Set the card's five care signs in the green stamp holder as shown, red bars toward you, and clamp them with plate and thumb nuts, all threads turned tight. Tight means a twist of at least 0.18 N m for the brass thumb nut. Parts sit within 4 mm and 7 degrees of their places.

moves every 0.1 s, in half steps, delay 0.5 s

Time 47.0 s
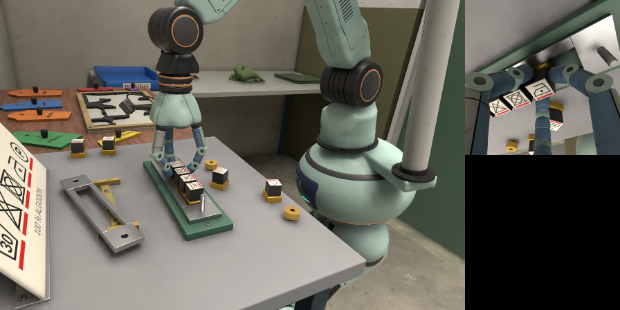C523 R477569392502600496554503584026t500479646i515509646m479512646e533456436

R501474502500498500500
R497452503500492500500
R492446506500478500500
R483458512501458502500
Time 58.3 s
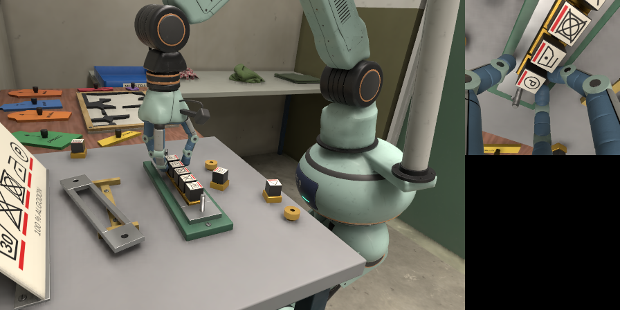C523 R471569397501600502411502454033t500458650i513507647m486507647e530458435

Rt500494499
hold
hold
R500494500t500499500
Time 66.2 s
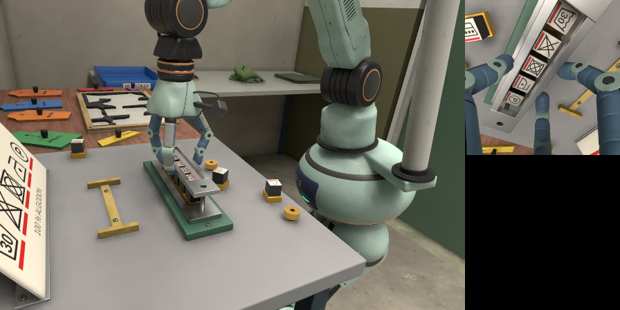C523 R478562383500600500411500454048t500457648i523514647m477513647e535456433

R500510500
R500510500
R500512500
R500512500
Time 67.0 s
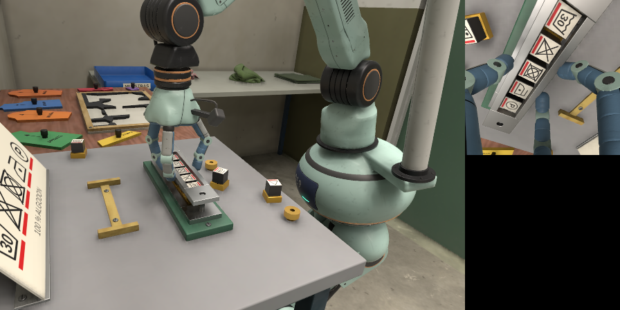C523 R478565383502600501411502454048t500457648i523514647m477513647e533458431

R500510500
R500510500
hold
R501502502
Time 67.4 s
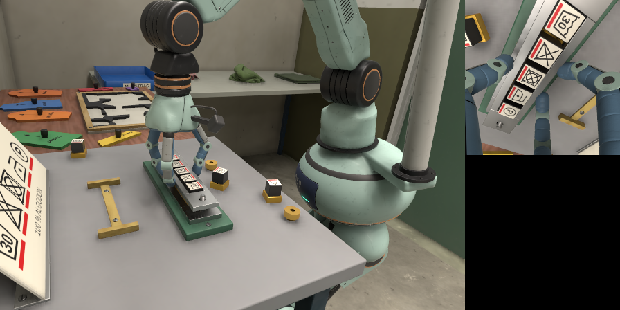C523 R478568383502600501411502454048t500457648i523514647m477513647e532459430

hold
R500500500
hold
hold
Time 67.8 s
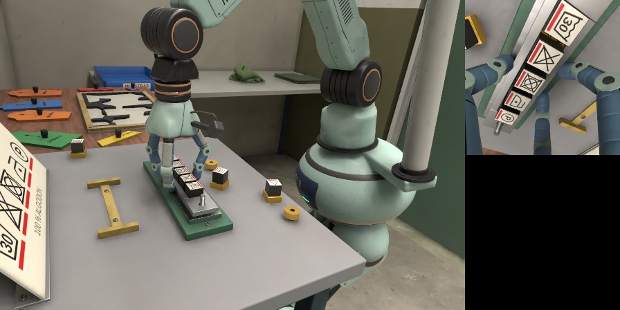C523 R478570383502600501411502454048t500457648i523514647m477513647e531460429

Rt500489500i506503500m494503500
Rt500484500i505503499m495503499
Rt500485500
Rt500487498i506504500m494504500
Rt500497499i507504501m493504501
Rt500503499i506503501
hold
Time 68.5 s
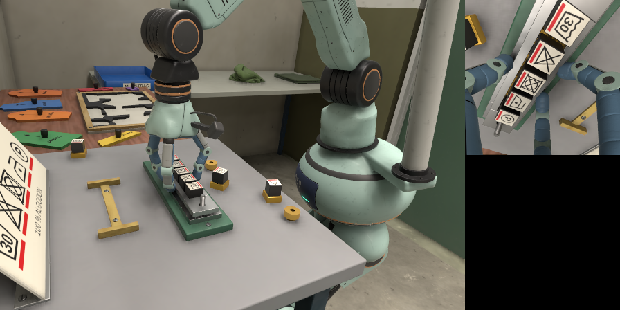C523 R478570383502600501411502454050t500455648i523514646m476513647e531460429

Rt500504500
hold
hold
R500492500t500513500i491494500m510494500
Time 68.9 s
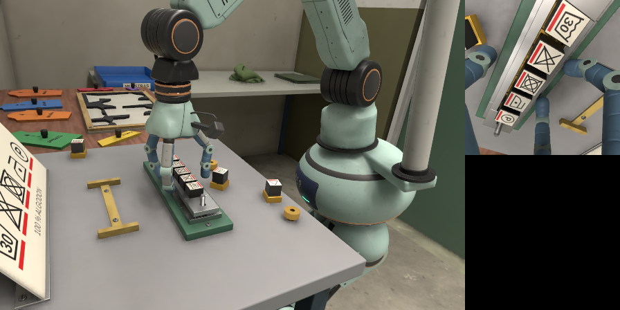C523 R478570383502600501411502454073t500438647i530518646m469518646e531460429

R500480500
R500462500500498500500t500511500i495497500m505497500
R501448502500496500500t500512500i496498500m503498500
R507454512499486498500t500513500i498499500
R513472525499472498500t500513500
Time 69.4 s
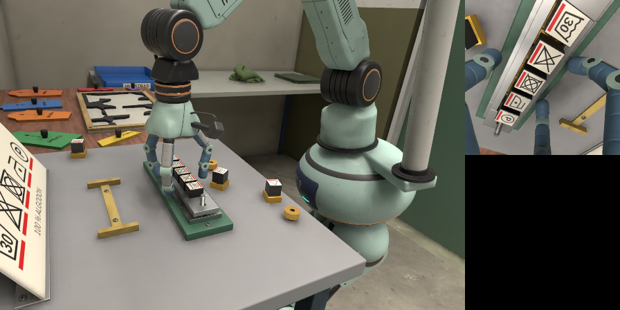C523 R478570383502600501411502454074t500444647i534520647m466520647e531460429

R520488541498450501500t500503499i496498499m505498499
R526496556498428501500t500506497i490494496m510494496
R534504568498416501500t500503500i500501500m500501500
R536512574497410499500i503502501m497502501
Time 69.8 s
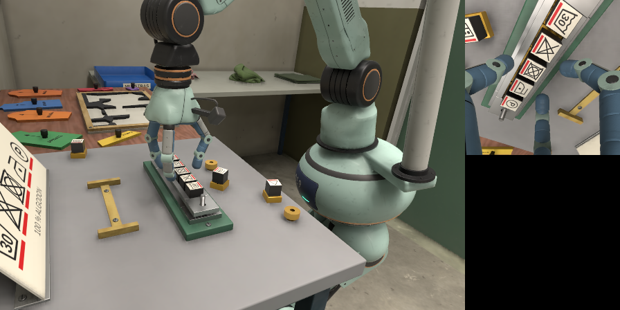C523 R478562383502600501412502453052t500459647i526515647m474515647e534457432

R536530574500408500500t500500501
R536544569500410500500
R533542562500420500500
R524528551500436500500m499500500
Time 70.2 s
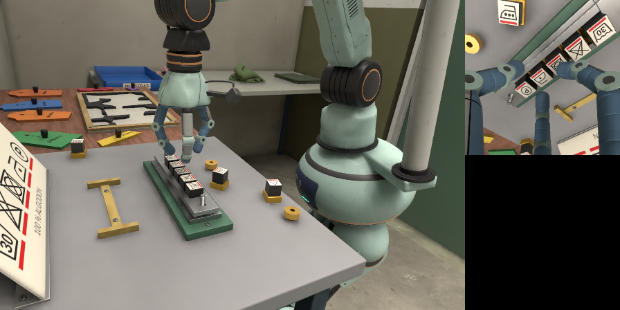C523 R482559391501600501434501425036t500470646i521512646m479512646e539452438

R516514532500458500500
R509504516500480500500
R502500506500492500500
hold
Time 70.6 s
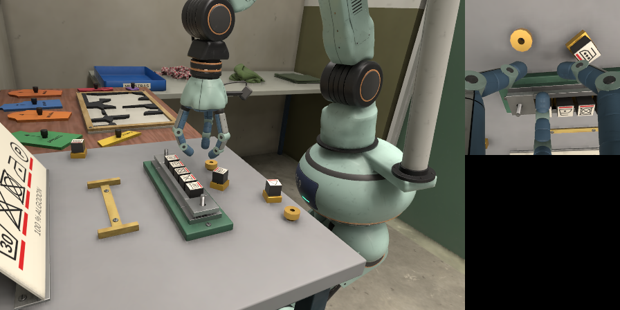C523 R490565407500600500495500400039t500472647i523514646m477514647e545447445

hold
hold
hold
R500506500
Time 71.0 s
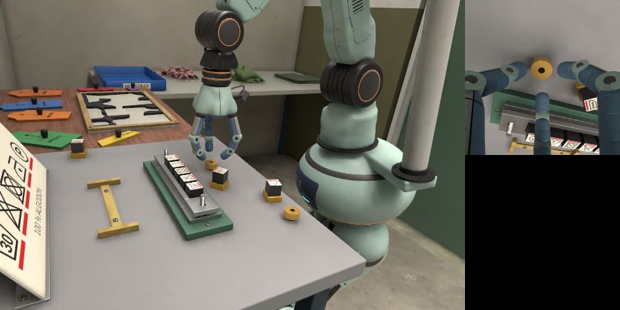C523 R494569414500600499528499404039t500472646i523514646m476514647e547446448

R500514500
R500524500
R500532500
R499524498501500502500
R500514500
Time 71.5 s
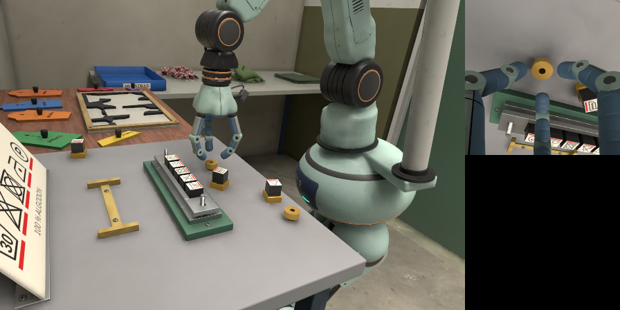C523 R494569415500600499529499404039t500472646i523514646m476514647e547446448

hold
hold
R500500500
hold
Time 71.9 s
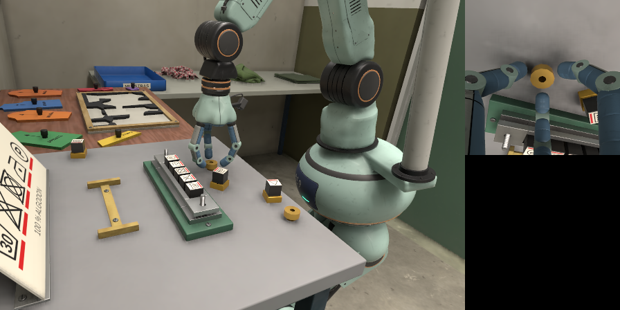C523 R494574415500600500529500404039t500472646i523514646m476514647e544448446

Rt500505500i496497500m505497500
hold
Rt500505500i496497500
Rt500505500i496498500m505497500
Rt500505500i496498500m505497500
Rt500505500i496498500m505497500
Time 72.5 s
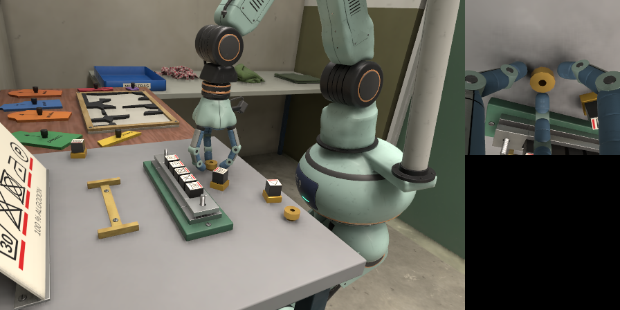C523 R494575415499600500529500404039t500472646i523514647m476514647e543448446

Rt500502499i497498498m504498498
Rt500507497i490495495m510495495
Rt500511494i485491491m515491491
Rt500513493i484491491m516490490
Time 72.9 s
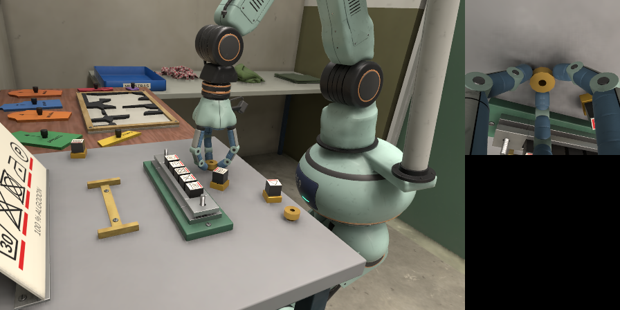C523 R494575415499600500529500404026t500479647i519511647m482510647e543448446

Rt500512494
Rm515491491
Rm515491492
hold
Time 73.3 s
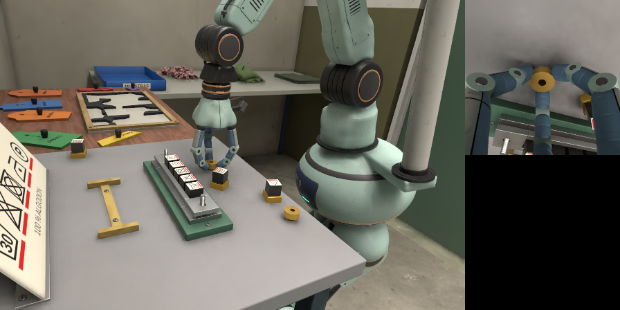C523 R494575415499600500529500404023t500480647i517510646m484510647e543448446

hold
R497494499500496500500
R495484498500490500500
R485464496500474500500
R473444492500456500500m514490492
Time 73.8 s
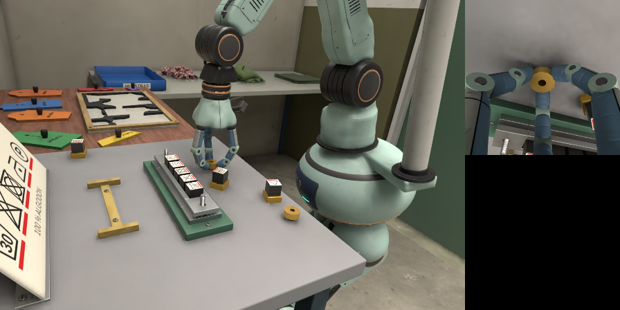C523 R494575415499600500529500404022t500481646i517509646m484510646e543448446

R460434489500438500500
R452434486500424500500
R449450483500416500500
R447472484500414500500
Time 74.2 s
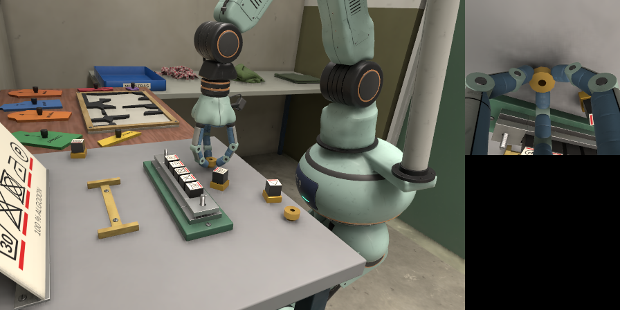C523 R493573414499600500535500406022t500481646i517509646m484510646e544448446

R447490484500416500500
R452500484500420500500
R460510487500430500500
R467516490500446500500
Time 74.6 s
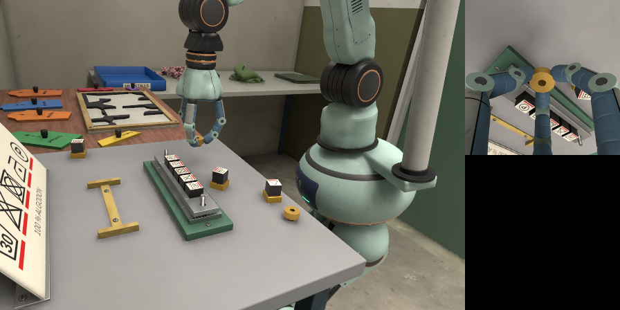C523 R484559412499600500575500433022t500481646i517509646m484509646e546447448

R481514495500466500500
R490508498498484501500
R497502499499494503500
hold
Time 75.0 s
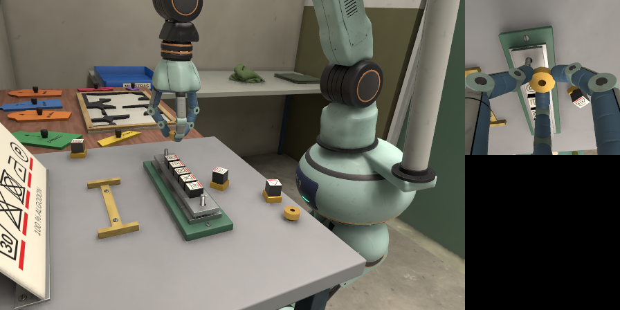C523 R474557408500600500599500488022t500481646i517509646m484509646e540450445

Ri486491493m514489492
R500500500500500500500
hold
hold
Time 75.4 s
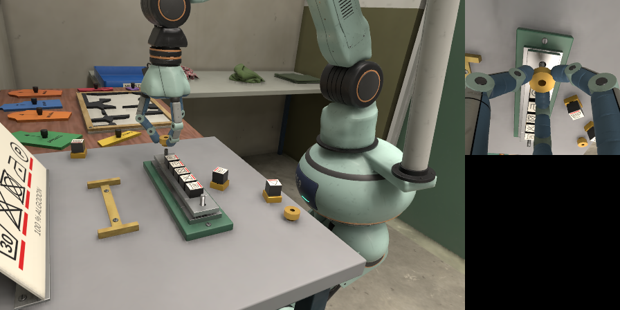C523 R470560407500600499599500510022t500481646i517509646m484509646e535453443

hold
R500504500
R500506500
R502508499
R502508499
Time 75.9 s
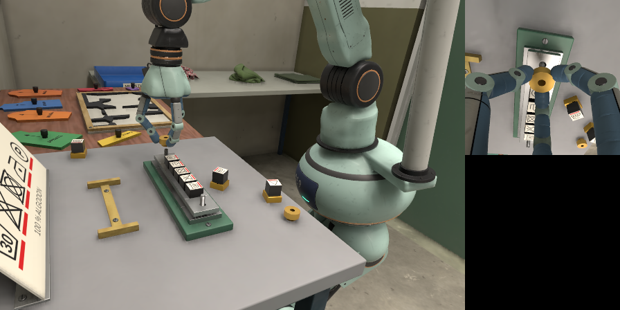C523 R470560407500600500599500511022t500481646i517509646m484509646e535453443

R500510500
R500512500
R500512500
R500512500
R500510500
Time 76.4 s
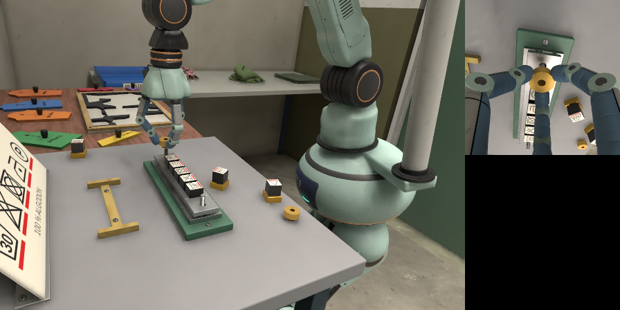C523 R470561407500600500599501511022t500481646i517509646m484509646e535453442

R500510500
R500506500
R500504500
hold
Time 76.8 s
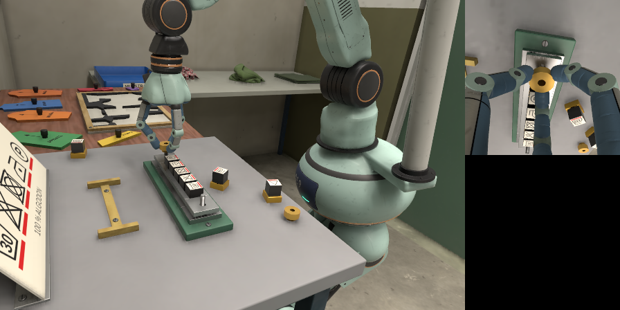C523 R470563407500600500599500511022t500481646i517509646m484509646e534454442

Rt500513494i487490493
hold
hold
R500502500500524500500
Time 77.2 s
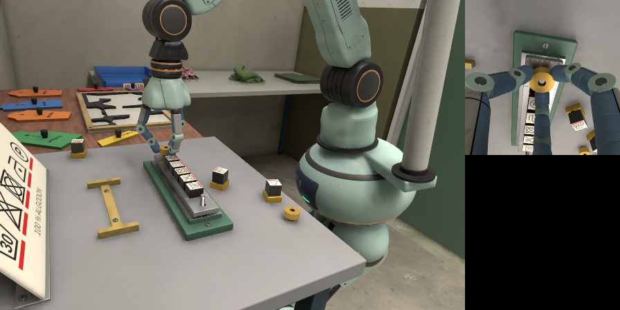C523 R470565407500600500599500511022t500481646i517509646m484509646e533454441

R500502500500552500500
R500502500502580499500
R498502501502600499500
R498502501500610500500
R501502502500610500500
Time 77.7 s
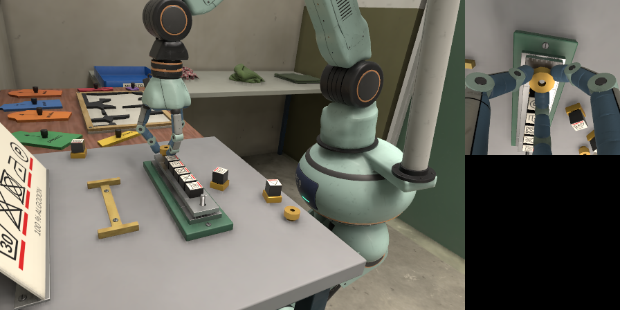C523 R470565407499600500600501508022t500481646i517509646m484509646e533454441

R501502502500610500500
R501502502500610500500
R501502502500608500500
R501502502500608500500
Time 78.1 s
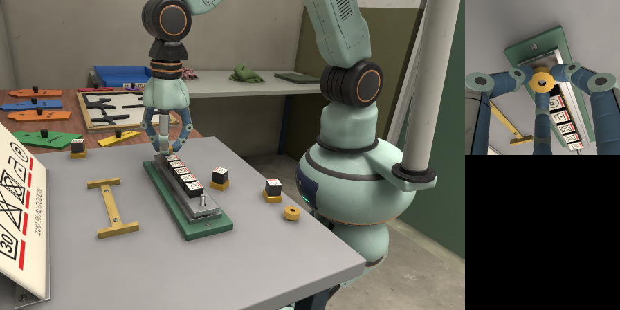C523 R470565407500600500586500449022t500481646i517509646m484509646e533454441

R501502502500610500500
R501502502500608500500
R501502502500608500500
R501502502500610500500
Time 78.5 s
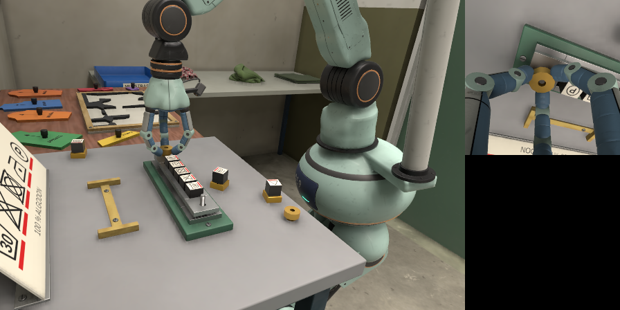C523 R470565407499600500521500402022t500481646i517509646m484509646e533454441

R501502502500610500500m513488492
R501502502500606500500
R501502502500590500500
R503502501500566500500
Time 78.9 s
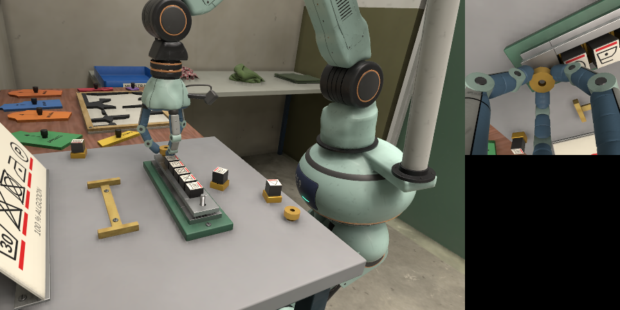C523 R470565407499600500444500417022t500481646i517509646m484509646e533454441

R503502501500536500500
hold
R501502502500502500500
hold
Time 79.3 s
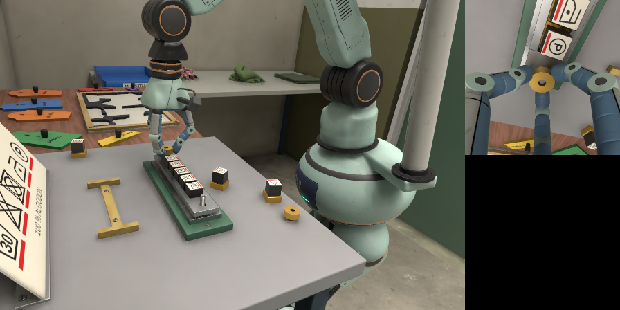C523 R469566407499600500402499482022t500481646i517509646m484509646e533454441

Rt500510496i489493495m510491495
Rt500503499i496498499m503497499
Rt500499500i501501500m499501500
Rt500497500i502501500m497501500
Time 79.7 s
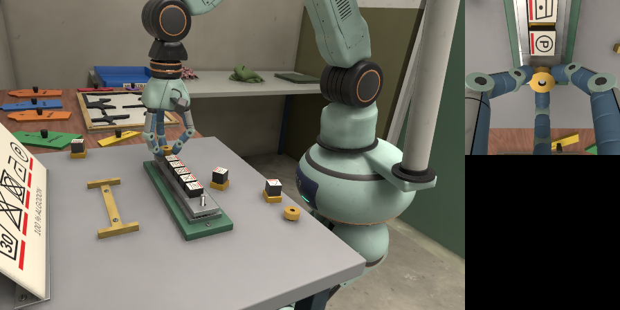C523 R470566407499600500400499505022t500481646i517509646m484509646e533454441

R502502499t500495500i504502500m495502500
Rt500487500i513508500m483509500
R500500500t500475500i525515499m478513500
Rt500468501i529518500m472516500
Rt500464501i532519500m468518500
Rt500465500i526516501m472516501
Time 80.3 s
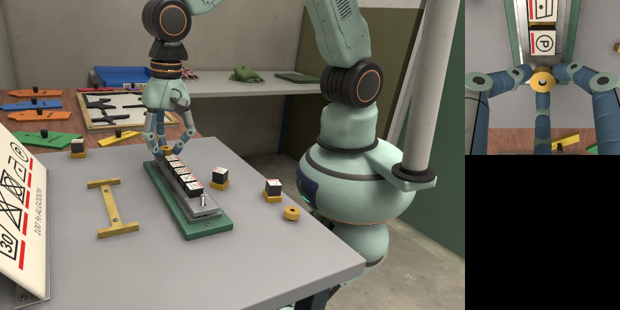C523 R470566407499600500400499505027t500478646i519510646m482511646e533454441

Rm482511500
R496498500499500503500i509506499m490506499
R489494500501500506500t500499500i506503499m494504499
R480490500501500513500t500499500i504502499m496502499
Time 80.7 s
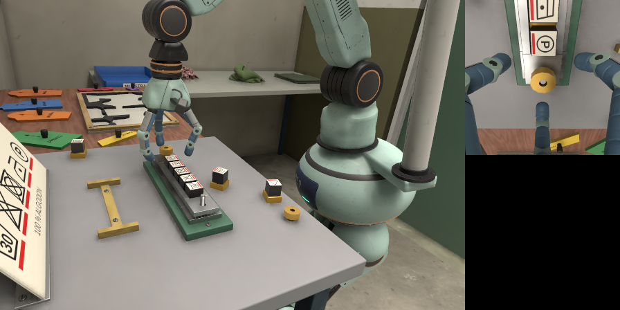C523 R470566407499600500400499505088t500448647i546526647m456525647e533454441

R471486499501500517500
R464482498501500522500
R461480495500500526500
R459482491500500526500
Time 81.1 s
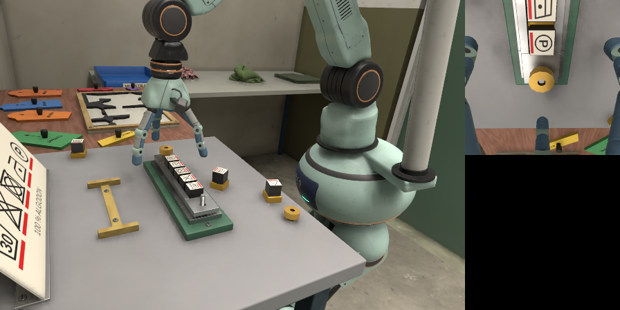C523 R469565407498600500400498505142t500419647i568540647m432539647e533454441

R460484487501500522500
R461488484501500517500
R466492486501500513500
R468494492t500501500
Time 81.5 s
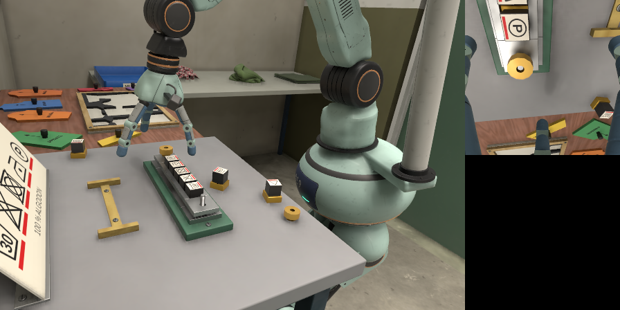C523 R462562407485599501401485505142t500418647i571541647m429541647e535453442

R470498500500500504500t500504501
R473500514t500506502
R483500527t500507502
R495500533
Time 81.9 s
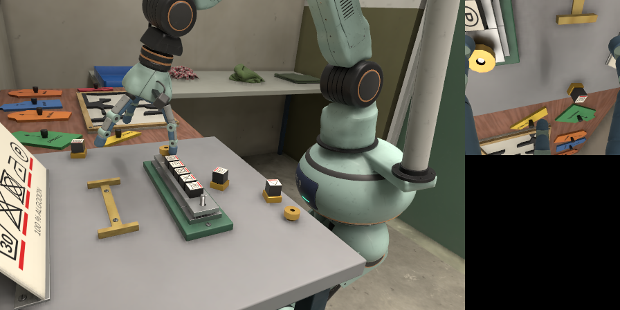C523 R453559404470596501405470505142t500415646i571541647m429541647e535453441

R505502537502496499500
R516502532
R522502525t500495499
R526502515t500493498
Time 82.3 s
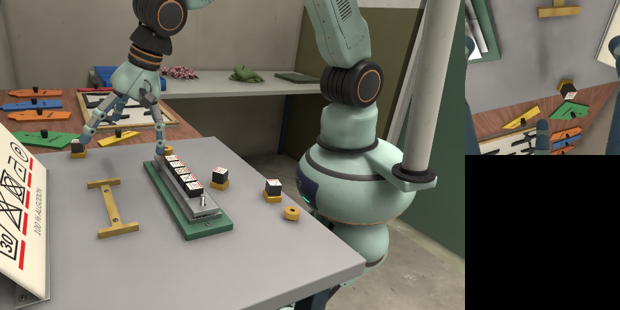C523 R447558405468595501406468507142t500419647i571541647m429541647e533455440

R528500503t500491498
R526500489t500492498
R519500479t500493498
R508500468t500495498
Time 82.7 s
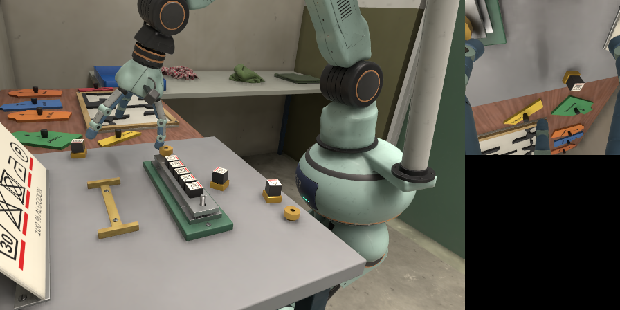C523 R448558411467595501406467505142t500425648i571541647m429541647e534453443

R498500464t500499499
R488502466t500502501
R480502474t500505502
R474500485t500507503
